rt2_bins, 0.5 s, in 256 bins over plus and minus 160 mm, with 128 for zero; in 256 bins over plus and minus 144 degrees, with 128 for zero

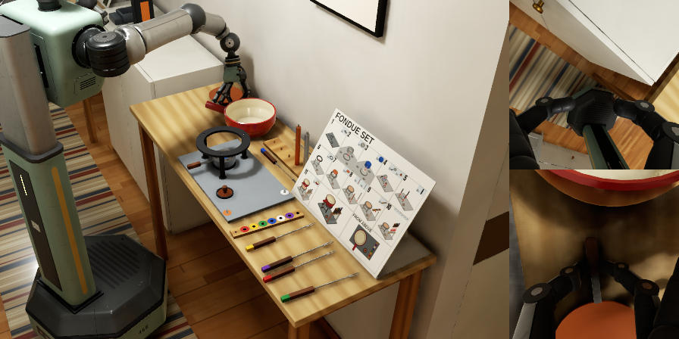R 624 -229 19, -18 -33 -93, -93 37 5, 10, tips 0 -15 145, 23 100 132, 0 13 146, -23 102 130. L 493 426 204, 23 -23 -94, 21 -94 28, 40, tips 0 30 129, 23 -102 129, 0 -28 131, -23 -99 132. Base. Camera -824 -1572 1135, 61 53 -59, 65 -76 -1

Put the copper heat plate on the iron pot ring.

0 130 133 155 131 127 128 255 128 133 126 128 118 135 128 122 125 128 120 134 128 128 128 128 128 128 173 128 128 128 128 128 128 128 128 128 128 128 128 128 128 128
